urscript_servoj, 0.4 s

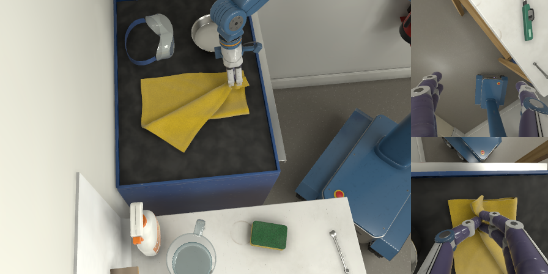R joints 158 80 77 -62 -70 -63, 440 -596 112, 5 21 -98, 70 69 18, 0, tips 0 -6 145, 12 7 146, -12 5 147. L joints 128 0 67 0 -60 90, 661 225 208, 0 0 -100, 0 -100 0, 126, tips 0 75 145, 12 -74 147, -12 -74 147. Torso joints 845. Camera 988 -267 1125, -31 -25 -92, -63 78 0
servoj([2.7564, 1.4006, 1.3370, -1.0805, -1.2276, -1.1063]) # right
rq_move(255) # right
set_thumb([0.000, -0.006, 0.145]) # right
set_index([0.012, 0.007, 0.146]) # right
set_middle([-0.012, 0.005, 0.147]) # right
servoj([2.2368, -0.0011, 1.1728, 0.0001, -1.0422, 1.5725]) # left
rq_move(0) # left
set_thumb([0.000, 0.075, 0.145]) # left
set_index([0.012, -0.074, 0.147]) # left
set_middle([-0.012, -0.074, 0.147]) # left
set_torso([0.845])

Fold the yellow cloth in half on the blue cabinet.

servoj([2.7271, 1.4191, 1.3119, -1.0380, -1.1917, -1.1725]) # right
rq_move(254) # right
set_thumb([0.000, 0.021, 0.128]) # right
set_index([0.012, -0.015, 0.135]) # right
set_middle([-0.012, -0.017, 0.134]) # right
servoj([2.2353, -0.0004, 1.1720, 0.0000, -1.0431, 1.5720]) # left
